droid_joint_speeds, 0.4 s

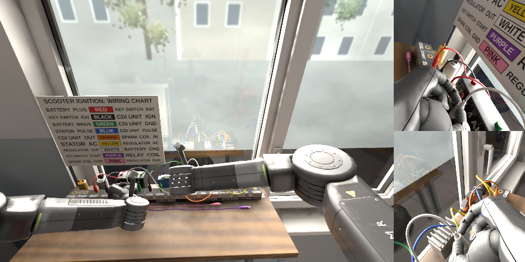R joints 99 10 -106 90 -133 95 -11, 594 -30 115, 61 21 -76, 32 -95 0, 1, tips 17 34 106, 19 57 108, 7 45 65, -10 42 57, -22 42 52. L joints 91 36 -117 101 -164 93 14, 611 262 69, 90 -4 -44, -5 -100 -2, 1, tips 18 -34 106, 18 -57 108, 6 -45 65, -10 -42 57, -21 -42 52. Torso joints 274. Base. Camera 115 -2 546, 90 -3 -43, -3 -100 0

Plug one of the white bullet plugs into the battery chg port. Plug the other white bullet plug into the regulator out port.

[0.00, 0.00, 0.00, 0.00, 0.00, 0.00, 0.00, 1.00, 0.000, 0.000, 0.000, 0.000, 0.000, 0.000, 0.000, 0.000, 0.000, 0.000, 0.000, 0.000, 0.000, 0.000, 0.000, -0.03, -0.01, -0.01, -0.03, -0.02, -0.01, 0.02, 1.00, 0.000, 0.000, 0.000, 0.000, 0.000, 0.000, 0.000, 0.000, 0.000, 0.000, 0.000, 0.000, 0.000, 0.000, 0.000, 0.000, 0.000, 0.000, 0.000]
